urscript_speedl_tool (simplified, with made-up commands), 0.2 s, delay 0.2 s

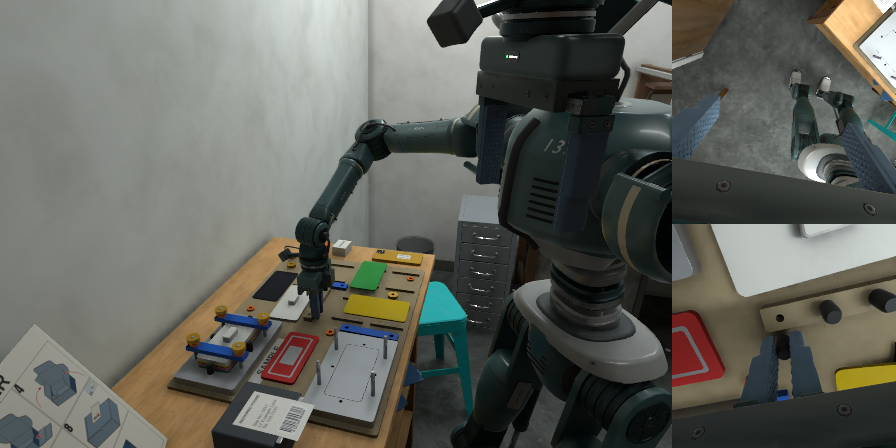R -64 613 925, 1 100 0, 31 0 95, 12. L 155 124 360, 0 100 0, -18 0 98, 110. Base. Camera 649, -1 39 92, 100 3 0

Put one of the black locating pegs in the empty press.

right: speedl(in_tool([-0.078, -0.139, -0.105, 0.00, 0.00, 0.00]), a=5)
right: rq_move(255)
left: speedl(in_tool([0.000, 0.000, 0.000, 0.00, 0.00, 0.00]), a=5)
left: rq_move(0)
set_base([0.000, 0.000, 0.00])
